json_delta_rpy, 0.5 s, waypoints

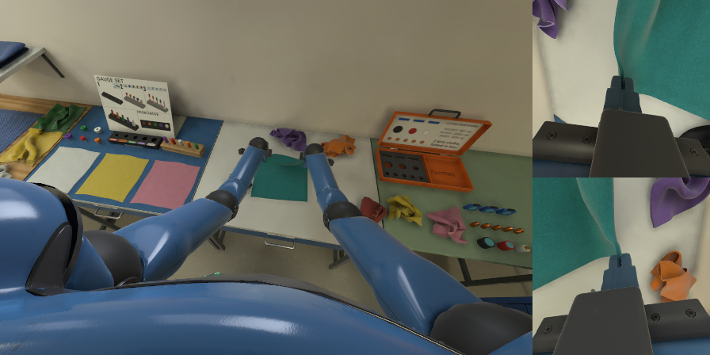R 729 -87 884, 50 0 -87, 87 0 50, 3. L 723 134 883, 50 0 -87, -87 0 -50, 3. Base. Head 10 58. Camera 99 12 1689, 52 9 -85, 17 -98 0

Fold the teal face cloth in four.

{"right": {"position": {"x": -25.6, "y": -0.5, "z": 20.1}, "rotation": {"roll": 0.0, "pitch": 0.0, "yaw": 1.0}}, "left": {"position": {"x": -30.8, "y": 0.4, "z": 20.4}, "rotation": {"roll": 0.0, "pitch": 0.0, "yaw": -0.9}, "grip": 0.06}, "base": {"forward": -0.2, "left": -0.2, "turn_left": 0.0}, "head": {"pan": 0.1, "tilt": 0.0}}
